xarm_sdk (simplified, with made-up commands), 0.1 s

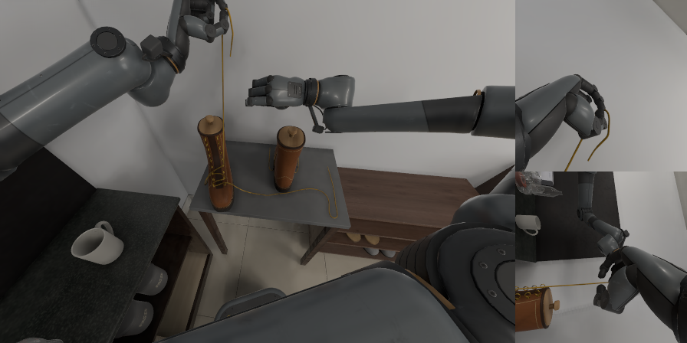R 558 -124 397, 66 65 -38, -42 74 53, 4, tips 17 32 108, 25 61 109, 6 44 75, -13 40 67. L 598 -87 574, 12 -99 1, -72 -9 -69, 0, tips 17 -40 108, 24 -50 109, 6 -45 65, -13 -42 58. Base. Camera 125 -20 629, 62 -17 -76, -27 -96 0
right.set_servo_cartesian([558.1, -124.1, 396.6, 125.7, 49.5, 163.0])
right.set_gripper_position(31)
right.move_thumb(16.9, 32.2, 108.1)
right.move_index(25.2, 60.5, 108.9)
right.move_middle(5.6, 43.9, 74.8)
right.move_ring(-13.1, 39.9, 66.7)
left.set_servo_cartesian([598.0, -87.4, 574.2, -89.4, -46.2, -173.8])
left.set_gripper_position(0)
left.move_thumb(17.3, -39.8, 107.9)
left.move_index(24.2, -50.4, 109.2)
left.move_middle(5.6, -44.9, 65.0)
left.move_ring(-13.4, -41.9, 58.2)
base.move(0.0, 0.0, 0.0)

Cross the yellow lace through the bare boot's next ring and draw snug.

right.set_servo_cartesian([558.3, -124.3, 396.9, 125.7, 49.6, 163.0])
right.set_gripper_position(35)
right.move_thumb(17.1, 31.7, 107.3)
right.move_index(25.3, 60.4, 108.9)
right.move_middle(5.6, 43.9, 74.2)
right.move_ring(-13.4, 39.8, 66.1)
left.set_servo_cartesian([589.2, -97.8, 627.1, -95.8, -39.7, -174.4])
left.move_thumb(18.0, -44.7, 105.6)
left.move_index(24.3, -46.2, 106.8)
left.move_middle(5.6, -44.9, 64.9)
left.move_ring(-13.3, -41.9, 58.1)
